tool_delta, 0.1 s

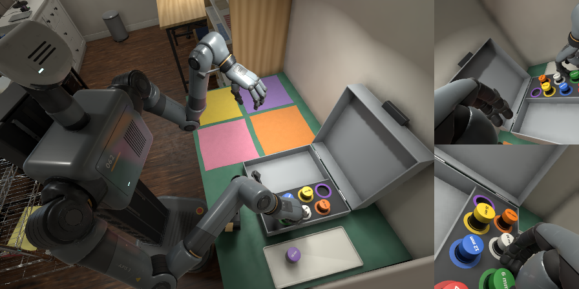R 136 765 242, 0 100 0, 100 0 -6, 44, tips 17 16 124, 26 77 125, 6 77 124, -13 40 66. L 40 541 565, 15 98 -9, -83 17 53, 48, tips 16 -15 123, 26 -79 125, 6 -80 125, -15 -79 121. Base. Camera 1599, -11 80 59, 99 13 0

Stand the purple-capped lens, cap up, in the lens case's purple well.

R500500487500500500504t500498500i500502500m500502500r500500500 L500500500500500500501t500500500i500501500m500501500r500501500
